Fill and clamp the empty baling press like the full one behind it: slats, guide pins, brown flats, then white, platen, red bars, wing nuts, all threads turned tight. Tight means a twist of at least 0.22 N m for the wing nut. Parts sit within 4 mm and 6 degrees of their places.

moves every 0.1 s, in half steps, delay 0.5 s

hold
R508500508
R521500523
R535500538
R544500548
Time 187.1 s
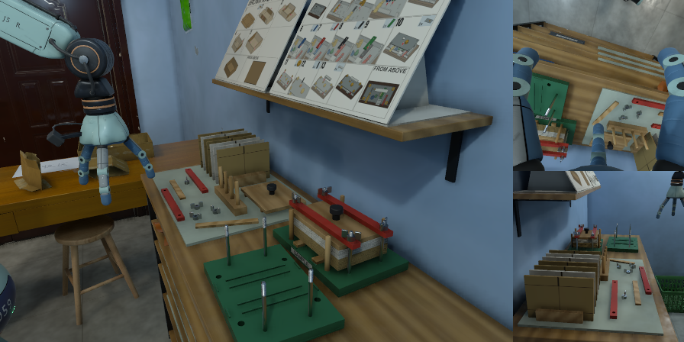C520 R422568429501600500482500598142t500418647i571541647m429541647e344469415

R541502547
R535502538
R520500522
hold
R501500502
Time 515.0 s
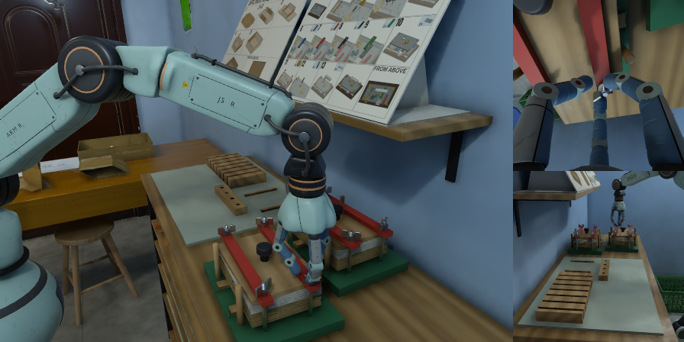C520 R519595386500600500594500465020t500483647i516506646m484512647e437510405

R500502500500506500500m505489496
R500502500500528500500i497511500
R501502502500552500500m506489495
R503502503501564502500
R503500503501562502500i496512500m506488495
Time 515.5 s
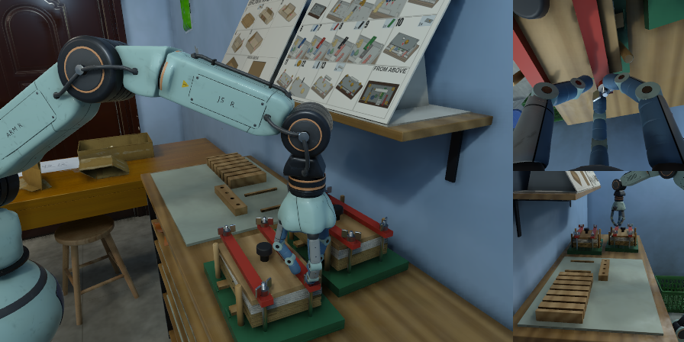C520 R519595386500600500593500464019t500483647i515506647m484511647e437510405

R502500501498540501500m506487495
R500502500i496514501
Rm507484495
Ri496516502m507483494
R499502498502504499500i496517502m508482494
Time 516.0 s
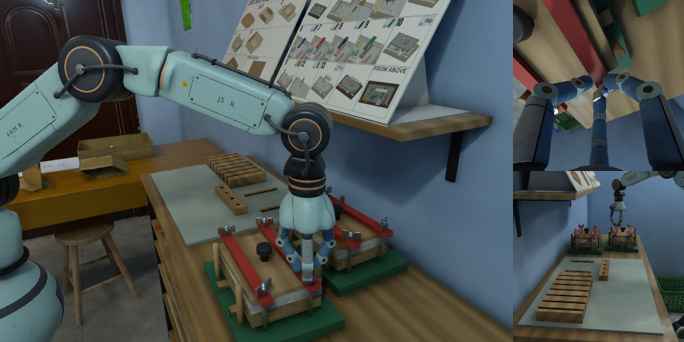C520 R519595387500600500574500432020t500483647i516505646m484512647e437510405

R500502500502518499500m508481493
R502502499501532502500i496518501m508480493
R502502499501538502500m509479492
R502502499500536500500i494523501
R500502500500524500500i494526502m509477492
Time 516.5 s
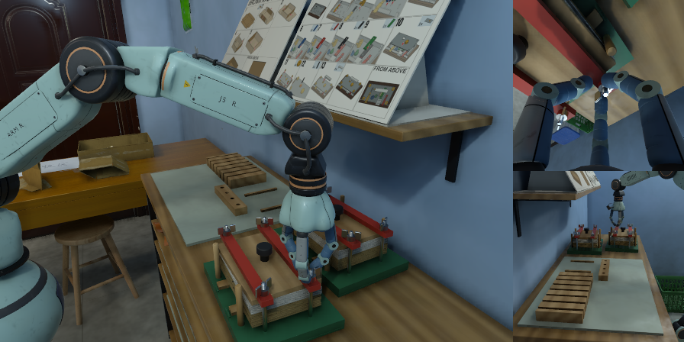C520 R519595387501600500566499425020t500483647i516503646m484514648e437510405

Ri494529502m508474491
Ri494530502m508472490
Ri494531501m509470489
R499502498502500499500t500496500i498535501m505471489
R499502496502478499500i499537501
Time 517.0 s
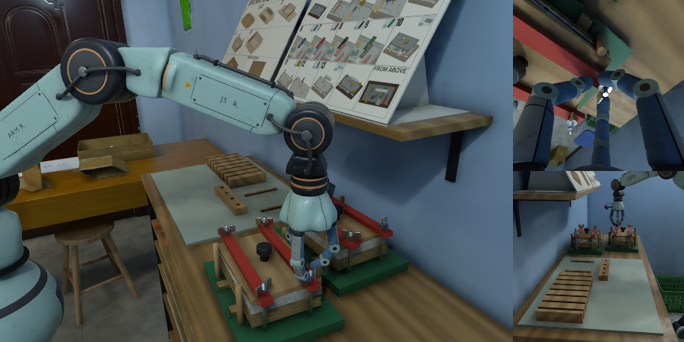C520 R520595388500600499545499411022t500483647i516499645m485518648e437511405

R498502494502450501500i499539500m505470488
R498500492501422502500i500539500m506473489
R497500490500402500500i500538500m505473489
R497500490502396499500i501535500m505475489
R497494490502402499500t500494500i507534499m500481491
R493470496500438500500t500482500i518537496m489492495
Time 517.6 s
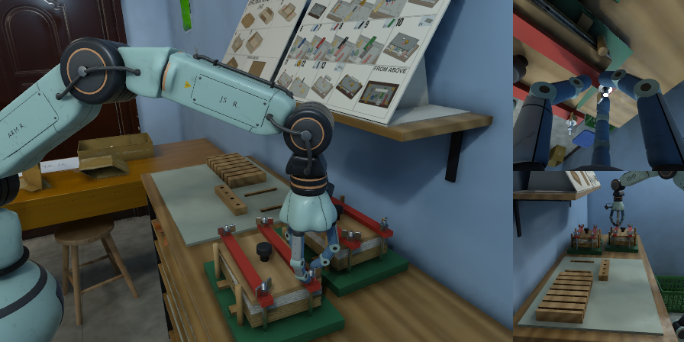C520 R519595387500600500557500418023t500480647i517501645m484515647e437511405

R480444503500486500500t500474500i526524494m478509500
R452434515501522502500i519492501m478526508
R425436522499548502500i508481502m486527507
R413440523498558501500i500479503m494521505
R415442523500556500500i498488501m498511501
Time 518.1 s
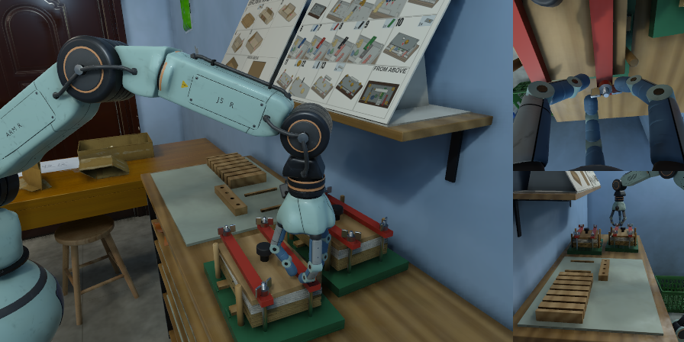C520 R518593385500600500600500495049t500472647i524541645m480491638e436508405

R430454519501546502500
R452468515501534502500
R475482509501520502500i500499500
R492494502
R500500500500500500500
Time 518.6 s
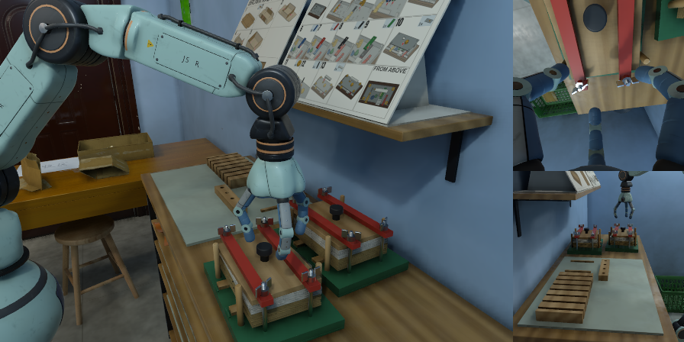C520 R501577390501600500592499462080t500452647i543528647m459521647e418489410

hold
R500500500
hold
hold
hold
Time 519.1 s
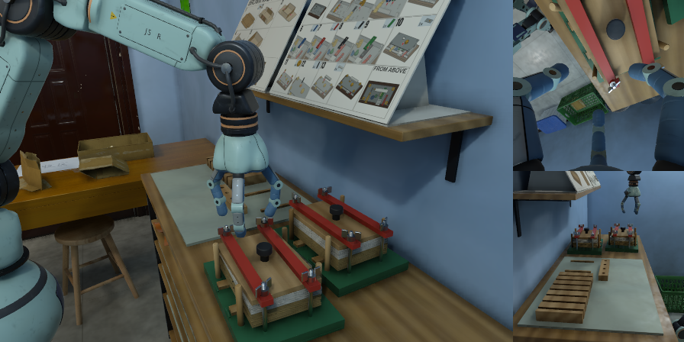C520 R493571393500600500582500443080t500452647i542524647m459524646e412484412

hold
hold
hold
hold
hold
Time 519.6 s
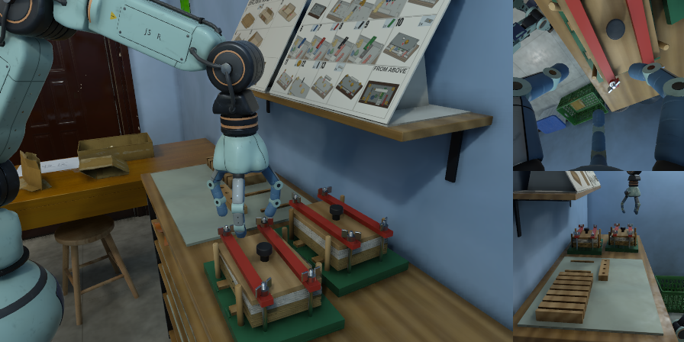C520 R493571393500600500582500443080t500452647i542524647m459524646e412484412

hold
hold
hold
hold
hold
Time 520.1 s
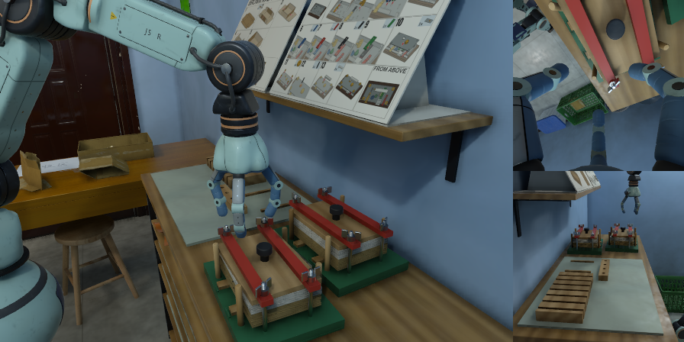C520 R493571393500600500582500443080t500452647i542524647m459524646e412484412

done
